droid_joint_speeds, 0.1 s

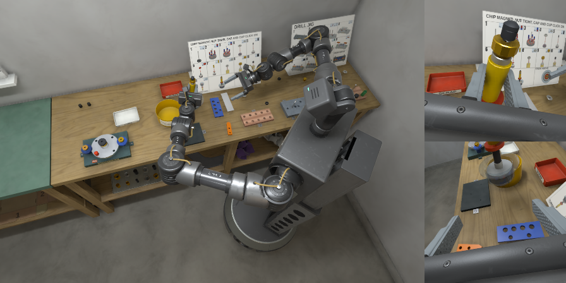R joints 89 68 -113 128 -6 -15 -100, 514 -215 203, 58 67 -47, 76 -65 0, 110. L joints 85 22 -104 90 4 -8 -95, 661 -78 263, 47 -86 -21, -88 -47 -3, 28. Torso joints 744. Base. Camera 147 602 1244, 23 -42 -88, -84 -55 4

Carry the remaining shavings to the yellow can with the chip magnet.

[-0.09, -0.14, 0.02, -0.10, 0.12, -0.07, 0.00, 0.00, 0.00, 0.06, 0.02, -0.34, -0.05, 0.15, 0.08, 1.00, -0.004, 0.000, 0.000, 0.00]
